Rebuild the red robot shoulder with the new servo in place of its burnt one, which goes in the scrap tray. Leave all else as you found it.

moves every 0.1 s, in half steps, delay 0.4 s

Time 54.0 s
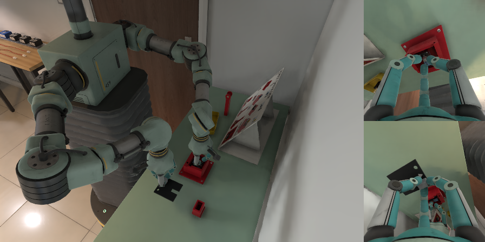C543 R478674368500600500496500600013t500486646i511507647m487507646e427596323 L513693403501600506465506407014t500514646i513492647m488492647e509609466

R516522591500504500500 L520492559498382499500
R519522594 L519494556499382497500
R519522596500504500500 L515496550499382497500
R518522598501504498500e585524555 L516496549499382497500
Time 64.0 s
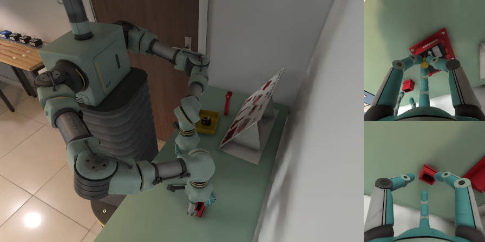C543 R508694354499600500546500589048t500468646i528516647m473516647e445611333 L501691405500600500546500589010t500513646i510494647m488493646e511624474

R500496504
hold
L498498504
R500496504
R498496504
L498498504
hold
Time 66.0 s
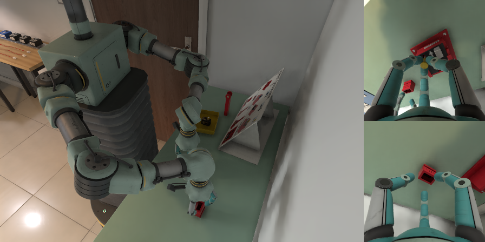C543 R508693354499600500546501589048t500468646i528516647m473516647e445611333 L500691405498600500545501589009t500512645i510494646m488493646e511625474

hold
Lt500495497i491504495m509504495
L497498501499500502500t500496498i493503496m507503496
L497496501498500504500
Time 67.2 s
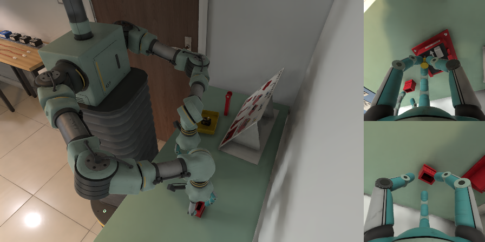C543 R509694354499600500546500589048t500468646i528516647m473516647e445611333 L500690405494600499545503589010t500513646i510494646m488493646e511625475

hold
L498498504
hold
hold
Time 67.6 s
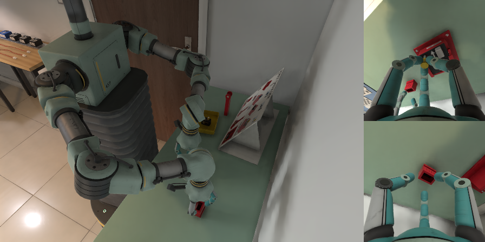C543 R509694354499600500546500589048t500468646i528516647m473516647e445611333 L500690405490600498546506589010t500513646i510494646m488493646e512625476

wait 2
L499498502499500497500
L499498502500500496500
L499500502
L498500504500500496500
L497500503500500496500
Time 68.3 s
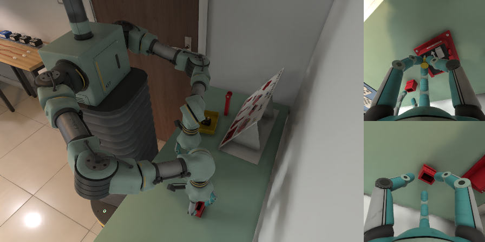C543 R508694354499600500546500589048t500468646i528516647m473516647e445611333 L499690405490599498546506589010t500513646i510494646m488493646e512625476

L497500503499500493500m508503496
hold
L499502502
L498504504499500497500
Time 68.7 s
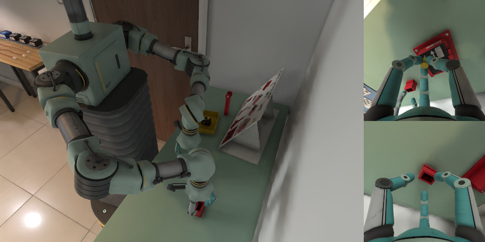C543 R508694354499600500546500589048t500468646i528516647m473516647e445611333 L500690405492600498546505589010t500513646i510494646m488493646e512625476

L498508504
L497512503
L498512504
hold
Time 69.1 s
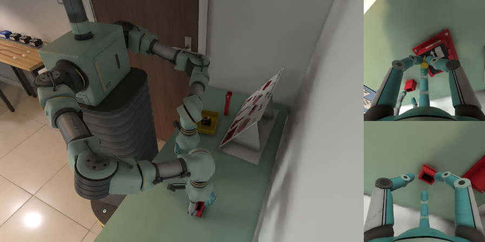C543 R508694354499600500546500589048t500468646i528516647m473516647e445611333 L500691405495600498546504589010t500513646i510494646m488493646e512625476

L499504502
Lt500495498i492504496m508504496
Lt500494497i491505495m509505495
Lt500493497i490505495m511505495
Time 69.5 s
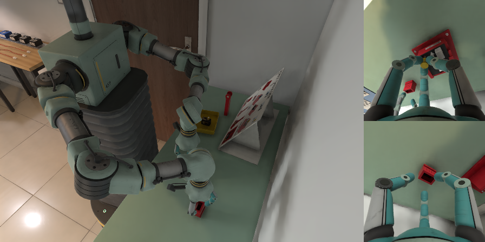C543 R508694354499600500546501589048t500468646i528516647m473516647e445611333 L500692405495600498546504589010t500513646i510494646m488493646e511626476

hold
Lm510505495
L498506504
L498512504
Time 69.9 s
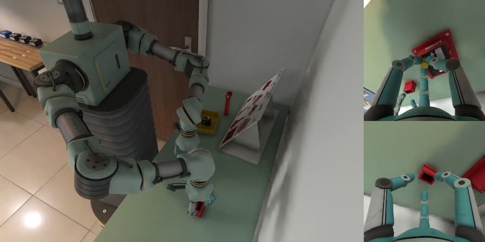C543 R508693354499600500546500589048t500468646i528516647m473516647e445611333 L500693405495600498546504589009t500513646i510494646m488493646e511627476

L498522504
L498528504
L499524502
hold
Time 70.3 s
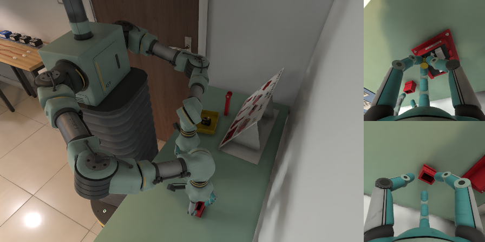C543 R508694354499600500546500589048t500468646i528516647m473516647e445611333 L500693404495600498546504589009t500512645i510494646m489493646e511627476

L498512504
L497498503
L497496503
L497494503
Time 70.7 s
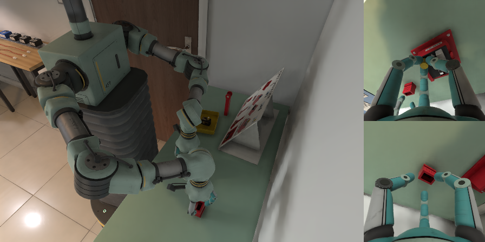C543 R508693354499600500546501589048t500468646i528516647m473516647e445611333 L500695404495600497546504589009t500512645i510494646m489493645e511628476

L497494503
hold
Lt500496498i492503497m507504497
hold
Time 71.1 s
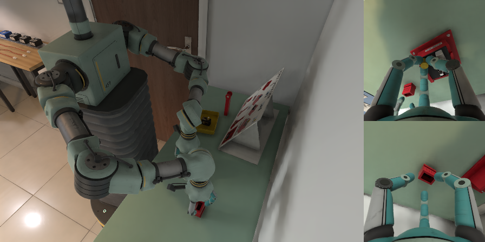C543 R509694354499600500546500589048t500468646i528516647m473516647e445611333 L500696405495600498546504589009t500512646i510494646m489493646e510629476

hold
R499514506 L499502502
R499530508500502500500 L499506502
R498548510
R499554508t500503500i496498500m504498500 Lt500496498i494502497m505503497
R499548506t500504500 Lt500499499i498501499m502501499
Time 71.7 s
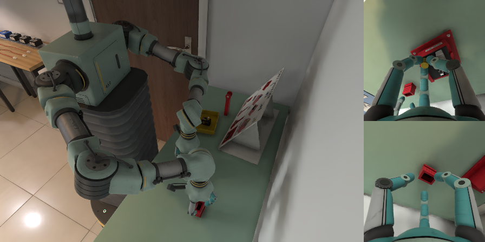C543 R509694354499600500546500589048t500468646i528516647m473516647e445611333 L500696405495600498546504589010t500513646i510494647m488493646e511629476

R498536504t500504500i495497500m504497500 Lt500501500i501500500m499500500
R498520504t500504500i495497500m504497500 Lt500502500i502499500m498499500
Rt500504500i495497500m504497500 L498500504t500503500i503498500m497498500
Rt500504500i495497500m505498500 L498486504t500505500i503497500m496498500
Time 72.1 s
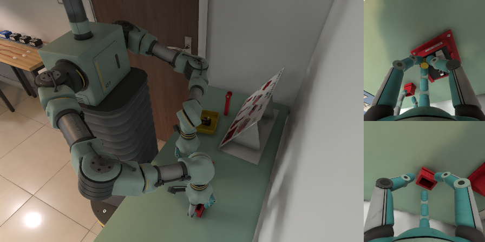C543 R508701355499600500547500588044t500470646i526515647m474515647e446615334 L500696405495600497546504589010t500513646i510494647m488493646e510629476

R499498502t500504501i499500500m501500500 L499470506t500505501i503498500m496498501
Rt500504500 L513448525t500505501
Rt500501499i495498498m505498498 L529436548501498498500t500506501i506497500m497498500
Rt500504498i490494496m510495496 L548438578t500513501i513493500m490494500
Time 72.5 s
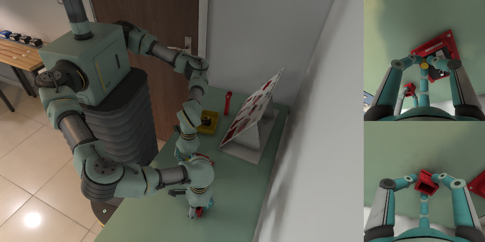C543 R509704355499600500547500588034t500475646i521512647m478512647e447618335 L500696404495600498546504589014t500514645i512493647m486492646e510629475

R498494504t500506497i486492494m514492494 L562450602i512493500m490494500
R498484504t500507497 L571460620
R498470510m513495495 L575464626501500498500
R500448530i487495495 L575466626
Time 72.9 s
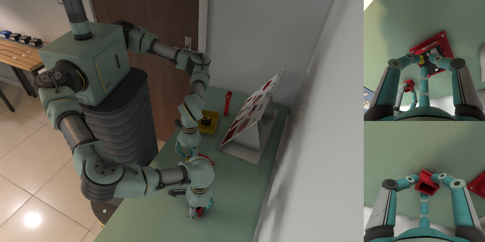C543 R509705355499600500547500588032t500477646i521512647m478512647e447618335 L502689408496600498546504589025t500522646i517490647m482490646e513625478

R503430558 L575468626
R504424589 L577468626501500498500
R506426614 L577468626
R506432630500498500500 L577468626501500498500
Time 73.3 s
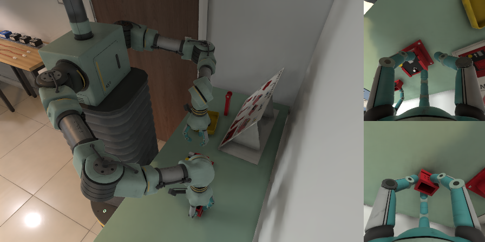C543 R509702356499600500547501588030t500478646i520510647m479511646e447617335 L513683426497600498545503589047t500532647i527484647m473484646e519620495

R507436637 L577468626
R508440639 L577468626503500497500
R506446639 L577468626
R506464630e565482564 L575468626
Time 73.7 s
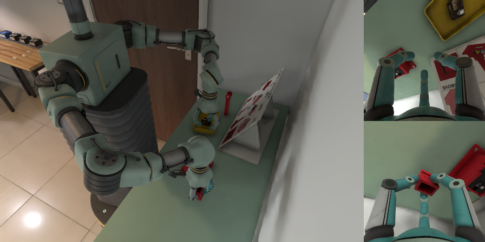C543 R509692369500600500547500588030t500478646i520511647m479511647e449612336 L525679445497600498546503589047t500532647i527484647m473484646e521615514

R503486611e556498560 L575468626501498498500
R503508578e541512547 L576468624
R500522544e526518531 L575468621501498498500
R499522517e510518513 L570474612
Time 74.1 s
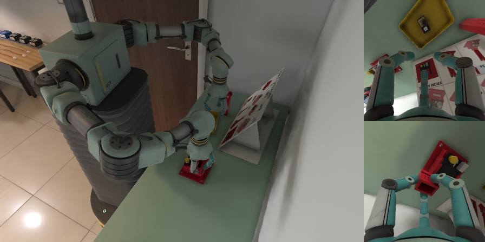C543 R511683390500600499546501589030t500478646i520511647m479511647e458608343 L537674464499600499546501589047t500532647i527484647m473484646e519610531

L560484601
L545498575501500498500
L527510547
L514514524
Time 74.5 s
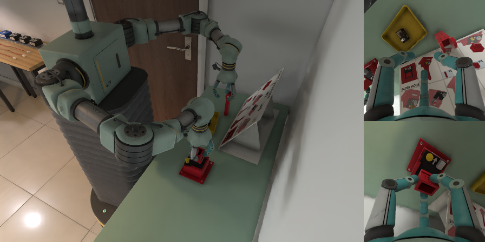C543 R511684402499600499546501589030t500478646i520511647m479511647e465608351 L549670484499600499545501589047t500532647i527484647m473484646e515605544

Ri486496494m513496495
hold
hold
hold
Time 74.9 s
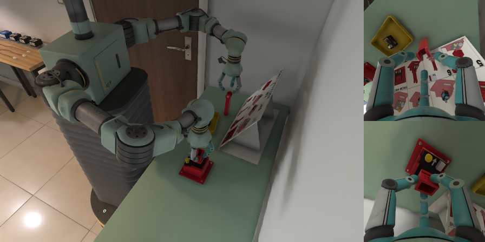C543 R511686403500600500546501589030t500478646i520511647m479511647e466609352 L556670495500600499545501589047t500532647i527484647m473484646e512604551

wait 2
R495498498 L495496496
R495498496
L494496493
L495496496
hold
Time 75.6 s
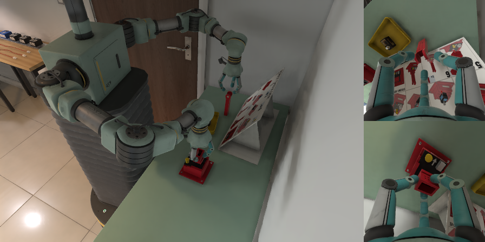C543 R511686403500600500546500589030t500478646i520511647m479511647e466609352 L557671496500600499545501589047t500532647i527484647m473484646e512605551

hold
hold
hold
hold
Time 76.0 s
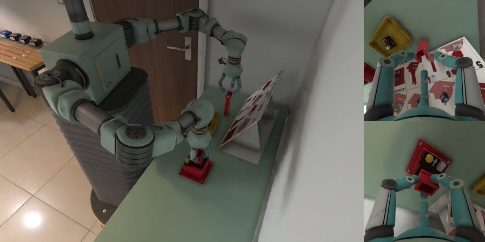C543 R511686402500600500546500589030t500478646i520511647m479511647e465609351 L556671496500600499545501589047t500532647i527484647m473484646e512605551

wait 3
R498500499
R500504500501500498500
R503508499502500496500
R503512499
R501512498503500497500
R500512500
R498512499
R498512499
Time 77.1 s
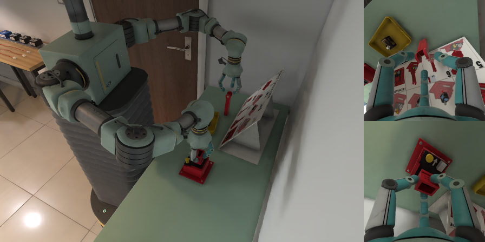C543 R511686402500600500546500589030t500478646i520511647m479511647e465610351 L556671496500600499545501589047t500532647i527484647m473484646e512605551

R498512499
R498512499m514497495
R498512499
hold
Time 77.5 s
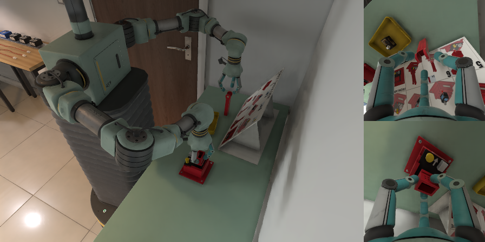C543 R512689402501600501546498589030t500478646i520511647m479511647e465612351 L556671496500600499545501589047t500532647i527484647m473484646e512605551

R496504498
hold
hold
R496498498t500503499i492498497m508498497 L496516500
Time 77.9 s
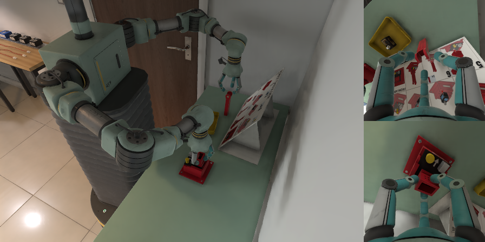C543 R512691402501600501546498589030t500478646i520511647m479512647e465613351 L556671496500600499545501589047t500532647i527484647m473484646e512605551

Rt500501500i499500500m501500500 L496536500503500499500
Rt500498500i501501500m499501500 L495562502
R498494499t500497500i502501500m498501500 L496576500
R498484499t500496500i503502500m497502500 L496582500
R496468498t500496501i505503500m496502500 L496578498t500495500i496502500m503502500
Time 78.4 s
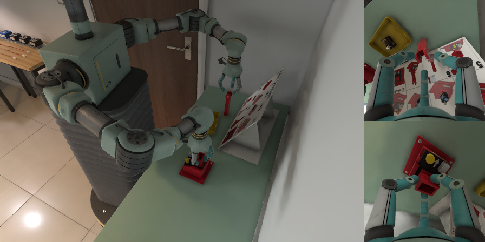C543 R512691402501600501546498589030t500478646i520511647m479512647e465614351 L556671496500600499545501589047t500532647i527484647m473484646e512605551

R488444488t500496501i504502500 L498562499i495503500m504502500
R475428472t500496501i503502500m497502500 L498542499t500495500m504502500
R454428442t500488500i509505499m491505499 L496522498t500495500i495503500m504502500
R435438416t500481500i515509500m485509500 Lt500495500i495503500m504502500
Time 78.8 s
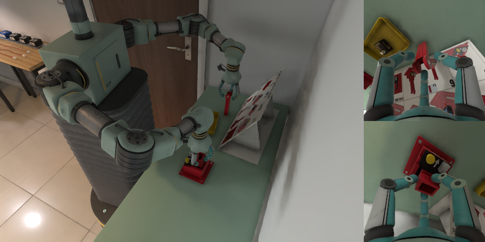C543 R512691402501600501546498589035t500476646i522513647m477513647e465613351 L556680496500600500545500589047t500532647i527484647m473484646e512611550

R419450396499500502500t500479500i518511500m482511500 Lt500495500i495503500m504502500
R414456389i513508500m487508500 Lt500495500i495503500m504503500
R412460388t500493500 Lt500495500i495503500m504503500
R414462389 Lt500495500i495503500m504503500
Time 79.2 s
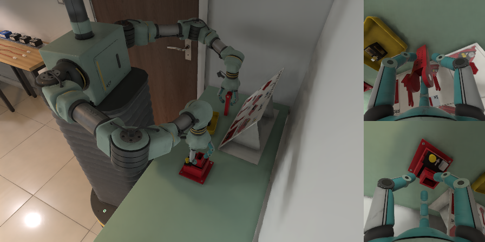C543 R510682399501600501546498589048t500469647i528516647m472516647e462607347 L556691496500600500545500589036t500525647i522487647m477486646e512615549

R418470395499500502500 Lt500495500i495503500m504502500
R425480407e403478452 Lt500499500i499501500m504502500
R445496432e434492471 Lt500497498i495503497m504502498
R465510456497500501500e460498482 Lt500494497i491505495m508504496
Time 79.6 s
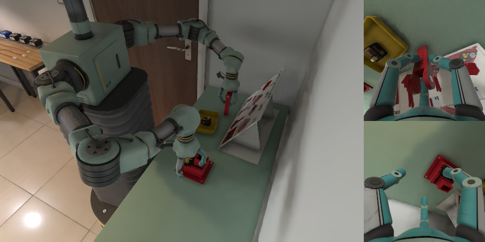C543 R498675382501600501546499589088t500448647i545526647m455526647e447602334 L556691496500600500545500589024t500519647i516491647m482489647e512616549

R481512478 Lt500492496i489506494m509505495
L499496502i490505495
L496488498
R497500501 L491476490498500499500
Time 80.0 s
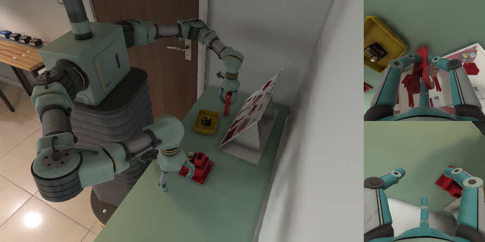C543 R486672367501600501546499589089t500448647i546526647m454526647e430599325 L556691496500600500545500589019t500517647i515492647m484491647e512616549

L480462462
L466454430497500501500
L451454399
L443456383
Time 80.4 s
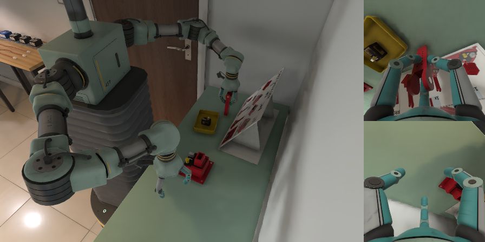C543 R484673364500600500546500589089t500448647i546526647m454526647e428599324 L556691496500600501545499589017t500516646i514492647m484491646e512615549

L438460374497500501500
L436460369497500503500
L436460369495500502500
L436460369
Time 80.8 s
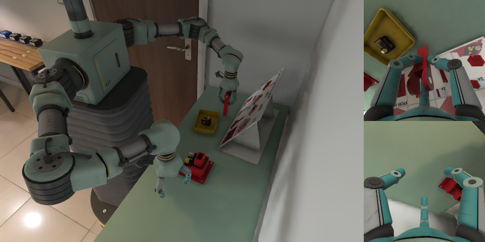C543 R484673364500600500546500589089t500448647i546526647m454526647e428600324 L552685487500600499545501589017t500516646i514492647m484491646e514613546

L435462370495500502500
L435462370
L436462369495500502500
L436460369495500502500
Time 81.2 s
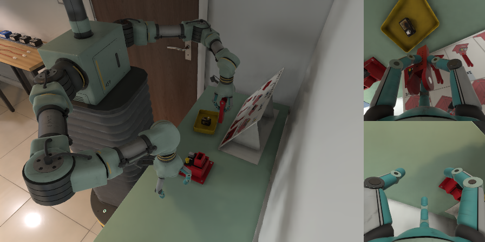C543 R484674364500600500546500589089t500448647i546526647m454526647e428600324 L543679467499600498545502589017t500516646i514492647m484491646e518612534

L435460370
L435460370495500502500
L435462370
L436464373497500503500
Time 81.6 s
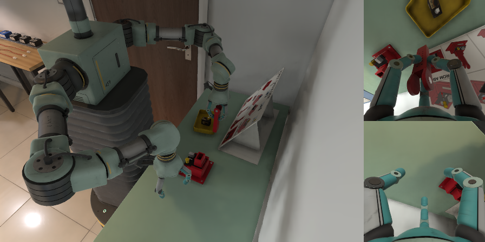C543 R484674364500600500546500589089t500448647i546526647m454526647e428600324 L534674447498600496545504589017t500516646i514492647m484491646e521611518

L439470381
L446478395497500501500
L460496423
L475512454
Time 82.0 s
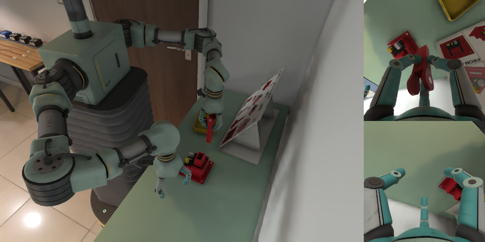C543 R484674364500600500546500589089t500448647i546526647m454526647e428600324 L525668426497600494545507589017t500516646i514492647m484491646e521609500

L488516482497500501500
L495512496
hold
hold
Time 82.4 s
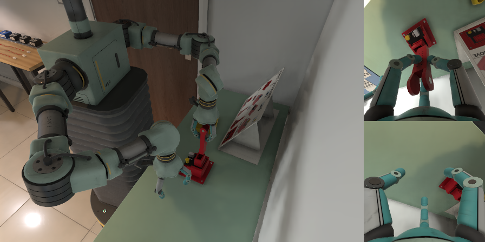C543 R484674364500600500546500589089t500448647i546526647m454526647e428600324 L516665408496600493545508589017t500515646i514492647m484491646e517607483

hold
hold
hold
Lt500494498i490504495m509505495
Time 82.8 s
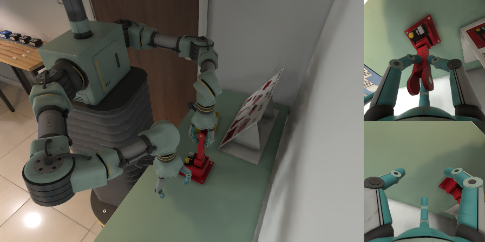C543 R484674364500600500546500589089t500448647i546526647m454526647e428600324 L515667406496600492544509589017t500515646i514492647m484491646e516609481

hold
hold
hold
hold
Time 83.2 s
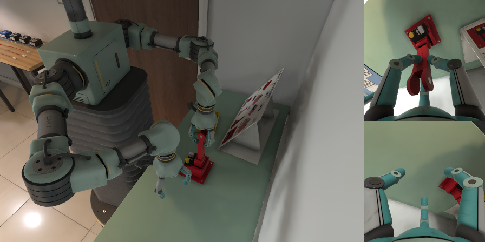C543 R484674364500600500546500589089t500448647i546526647m454526647e428600324 L515667405496600492545509589017t500515646i514492647m484491646e516609481

R499496506 L499498506
hold
hold
hold
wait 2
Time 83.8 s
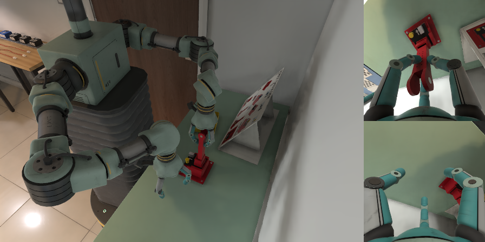C543 R484674364500600500546500589089t500448647i546526647m454526647e428600324 L515667406496600492545509589017t500515646i513492646m484491646e516609481

L496498505498502499500
L492496508496504500500
L491496509
L494498508496502500500
L497502507
L499504508
